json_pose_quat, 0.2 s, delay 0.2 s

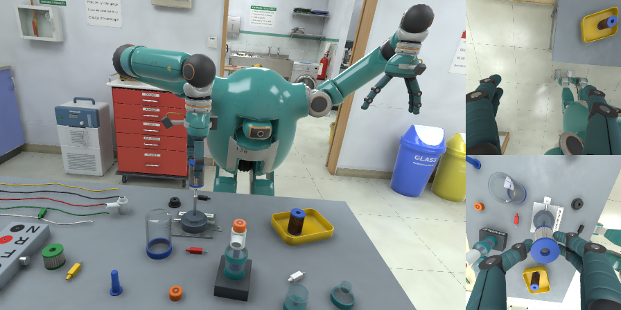R 550 -192 182, 1 0 -100, -98 -19 -1, 30, tips 0 -23 144, 12 23 146, -12 25 146. L 376 357 337, 0 0 -100, 0 -100 0, 126, tips 0 75 145, 12 -74 147, -12 -74 147. Base. Camera 1200 -143 500, -92 5 -39, 2 100 8
{"right": {"position": [0.550, -0.192, 0.182], "rotation": [0.005, -0.772, 0.635, -0.002], "gripper": 0.030, "thumb": [0.000, -0.023, 0.144], "index": [0.012, 0.023, 0.146], "middle": [-0.012, 0.025, 0.146]}, "left": {"position": [0.376, 0.357, 0.337], "rotation": [0.000, 1.000, 0.001, 0.000], "gripper": 0.126, "thumb": [0.000, 0.075, 0.145], "index": [0.012, -0.074, 0.147], "middle": [-0.012, -0.074, 0.147]}, "base": [0.000, 0.000, 0.000]}

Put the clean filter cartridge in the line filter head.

{"right": {"position": [0.552, -0.194, 0.161], "rotation": [0.005, -0.772, 0.636, -0.002], "gripper": 0.015, "thumb": [0.000, 0.005, 0.132], "index": [0.012, 0.000, 0.137], "middle": [-0.012, -0.001, 0.136]}}
